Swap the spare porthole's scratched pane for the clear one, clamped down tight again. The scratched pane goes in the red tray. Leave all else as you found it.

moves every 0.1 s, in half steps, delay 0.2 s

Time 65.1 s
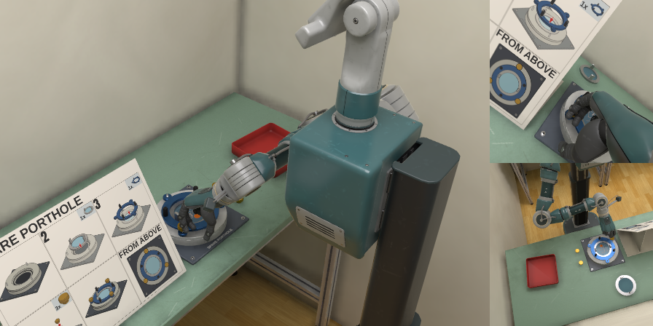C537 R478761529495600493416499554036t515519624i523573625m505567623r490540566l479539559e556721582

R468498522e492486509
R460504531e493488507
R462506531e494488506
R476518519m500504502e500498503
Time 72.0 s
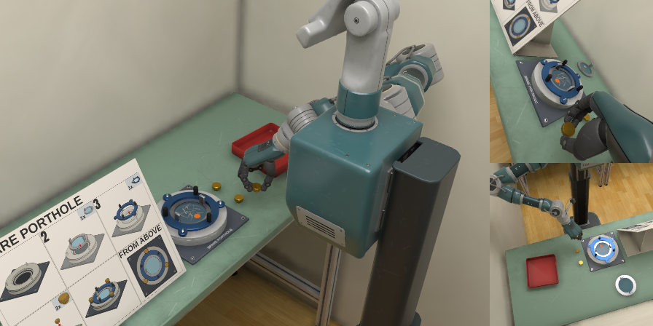C537 R516758567499600500401499514019t515529624i523563625m506562626r490543556l478541551e612681594

R499556499e482520505
R500546497
R498534496
R501526496
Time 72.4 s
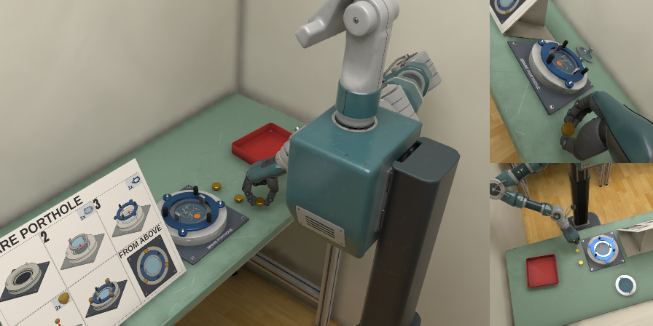C537 R517770568500600501402500519019t515529624i523563625m506562626r490543556l478541551e609686595

R500512497
hold
hold
Rt500511497i500495498m500495498
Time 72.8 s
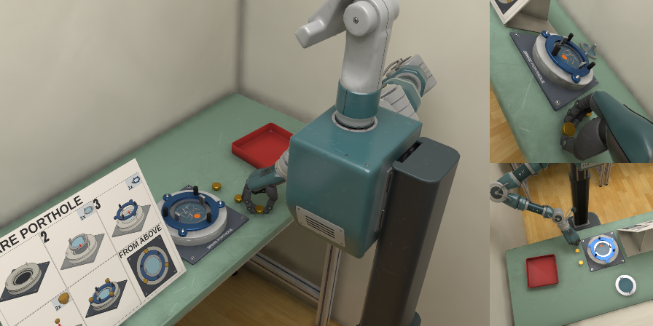C537 R517775568500600501402500519019t515529624i523563625m506562626r490543556l478541551e607688595

Rt500504499i500498499m500498499
Rt500499500i500501500m500501500
Rt500499500i499502500m500501500
Rt500499500i499502500m500502500
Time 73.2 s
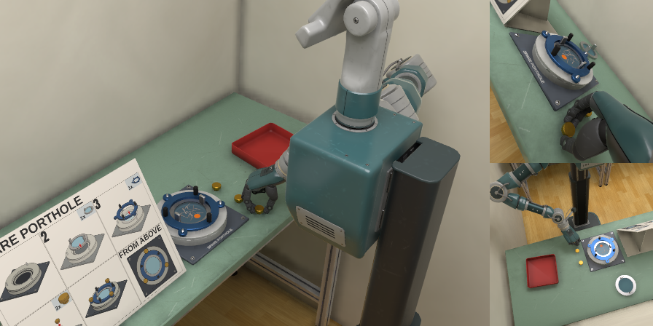C537 R517775568500600501402500519020t515528624i524563625m507562626r490543556l478541551e607688595

R500500497t500498500i500503500m500502500
Rt500494500i500506500m500507500r500499501l500499501
Rt500491500i500508501m500509500r500500503l501498503
Rt500491500r500499504l501498505
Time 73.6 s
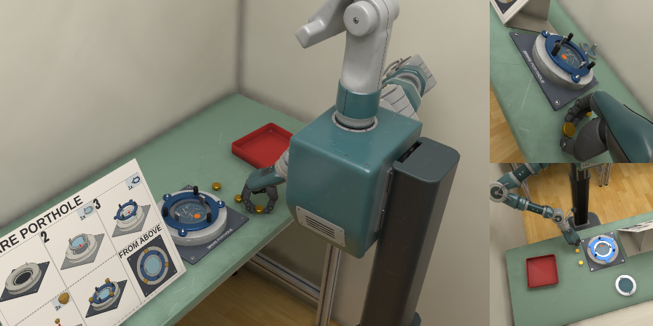C537 R517775568500600501402500519025t515526624i523566625m507565626r490543556l478541551e607688595

Rt500493500i501503500r500497504
Rr500498505
Rt500501500r500499505l500500502
Rt500503500
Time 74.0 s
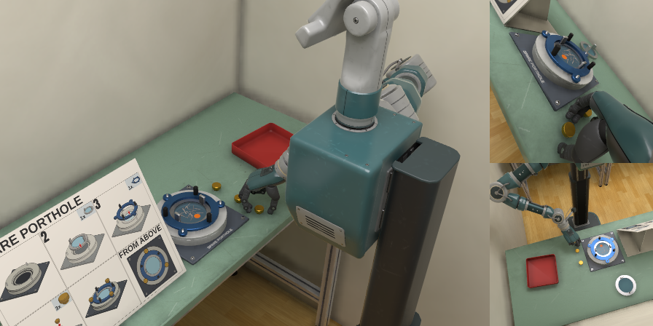C537 R517775568500600501402500519042t515516624i524573626m507573626r490540562l479539556e607688595

Rr500500502l500500502
R500496497t500503500r500500501
R500480497t500503500r500500501l500500502
R497462494500502503500
R490444487503506506500
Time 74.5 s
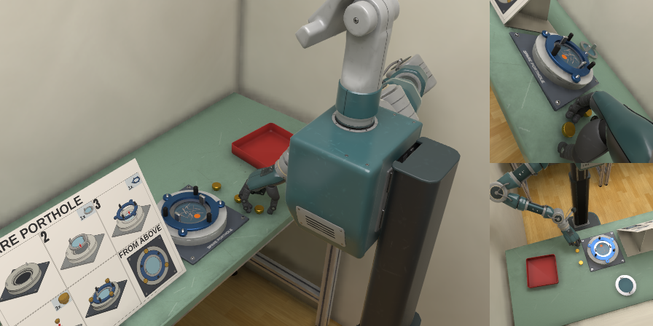C537 R517775568500600501402500519040t515518624i524573625m507573626r490540565l478539558e607688595

R483434481503510508500
R480434481504512510500
R480440483504512510500
R483450483504510507500
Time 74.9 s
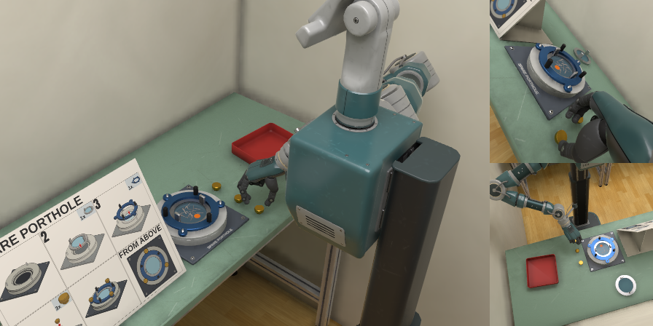C537 R514763565495600502403495524038t515520624i524573625m507573626r490540566l478539559e609685595

R486460486503506506500
R491478492502504504500
R497492494
hold
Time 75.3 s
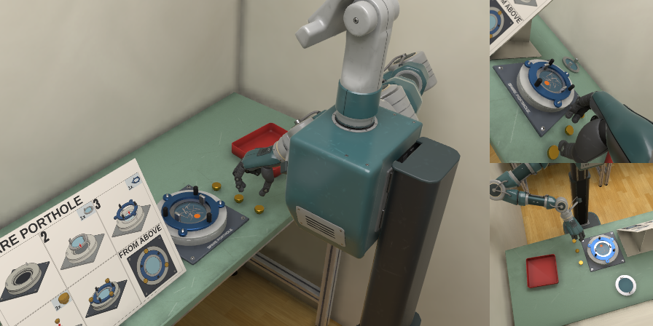C537 R511754563491599505405490530038t515520624i524573625m507573626r490540566l478539559e607686595

hold
hold
Rt500496501i499505501m499496497
Rt500487502i497515502m498482487
Rt500476500i494525500m499473469
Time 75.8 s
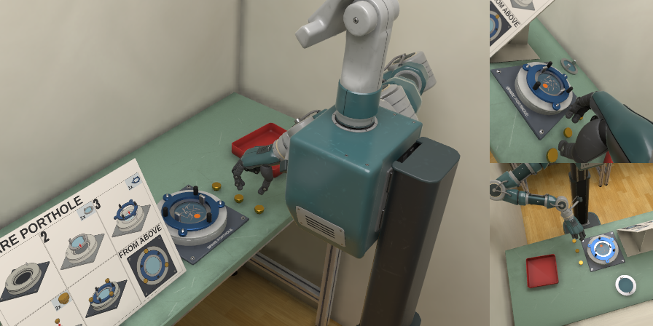C537 R511753563490599505405489530039t515520625i524575626m506572625r490540566l478539559e607686595

Rt500474498i493525497m501477461
Rt500481497i494516496m501489468
hold
Rm500499494
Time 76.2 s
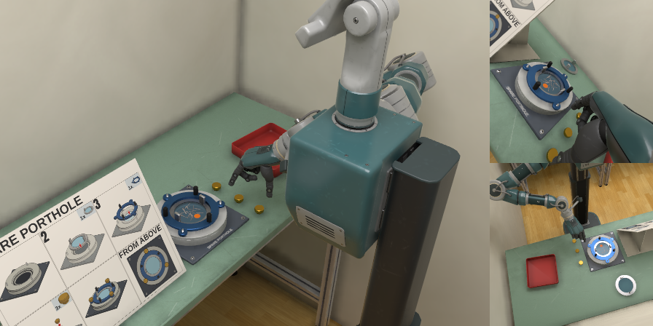C537 R511753563490599505405489530068t515491624i516604624m506543583r490540566l478539559e607686595

Rm500501496
hold
hold
hold
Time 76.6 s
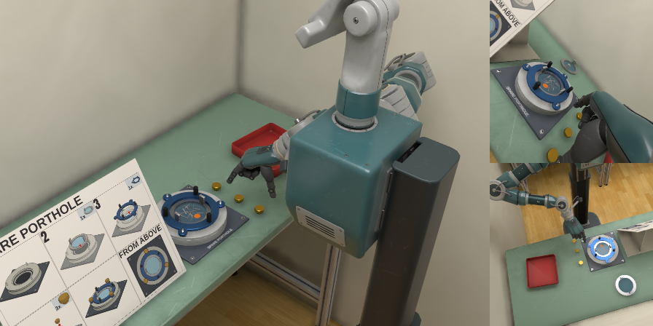C537 R511753563490599505405489530072t515488623i515606623m506544575r490540566l478539559e607686595

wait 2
R487498488504506504500t500501500i500496501
R471496475506512508500t500506501i500487502
R451496461507518515500t500511501i500482502e435558507
R441494455509524520500t500515501i500486501
R435494449510526524500t500513500i500488500
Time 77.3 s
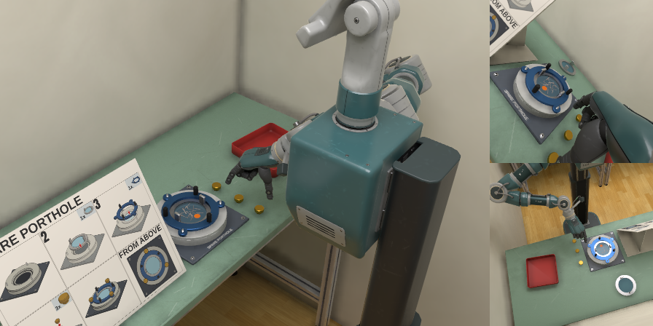C537 R507753560487599508408485535063t515492624i515596625m506544575r490540566l478539559e600693596

R435494449510526524500t500512500i500489500
R441494452510526521500t500512500i500489500e405586467
R448496456509522517500t500512500i500488500e413570464
R460508467507516513500t500510500i500494500e438554466
